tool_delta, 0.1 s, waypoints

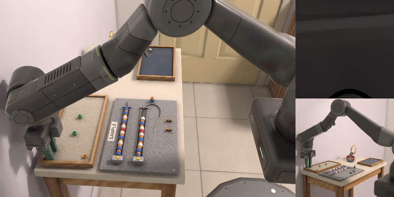R -263 622 496, 0 100 0, 5 0 100, 20. Base. Camera 637, 0 66 75, 100 0 0

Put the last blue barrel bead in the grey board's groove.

R500500500500500501490 B500500500
